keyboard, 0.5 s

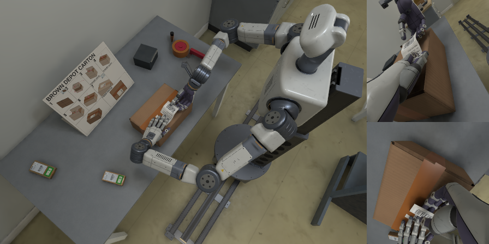R -23 1073 562, -74 30 -60, 19 95 24, 12, tips 15 33 125, 21 60 126, 4 60 126, -13 57 122, -28 56 109. L -95 1156 412, 9 97 23, -38 25 -89, 32, tips 56 -104 74, 27 -145 93, 4 -157 97, -18 -146 93, -40 -123 85. Base. Camera 1227, 3 92 40, 100 -3 0

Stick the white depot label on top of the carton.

R> z10 middle -1 1 -1 ring 1 1 0 little 1 4 0 L> x15 index 0 2 3 middle 0 4 4 ring 0 1 3
